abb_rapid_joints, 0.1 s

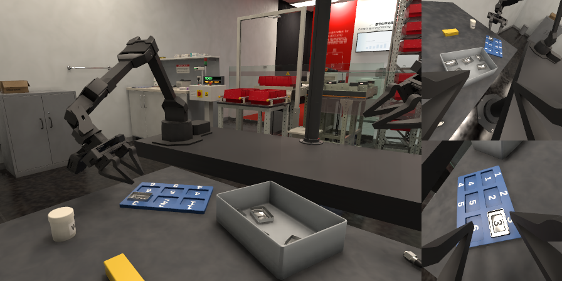R joints 14 37 83 43 76 59, 471 -231 861, -30 60 -74, 89 45 1, 55. L joints 18 -24 138 66 50 93, 300 243 1024, 22 -81 -55, -93 -34 13, 66. Camera 854 283 1107, -78 -57 -25, -59 81 -1
T_ROB_R: MoveAbsJ [13.8,37.0,83.5,42.9,75.9,59.5], vmax, fine, tool0;
T_ROB_R: g_MoveTo 55.0;
T_ROB_L: MoveAbsJ [17.6,-24.2,138.4,66.0,50.4,93.4], vmax, fine, tool0;
T_ROB_L: g_MoveTo 66.0;

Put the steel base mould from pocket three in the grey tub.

T_ROB_R: MoveAbsJ [14.0,37.5,83.3,42.7,75.4,59.4], vmax, fine, tool0;
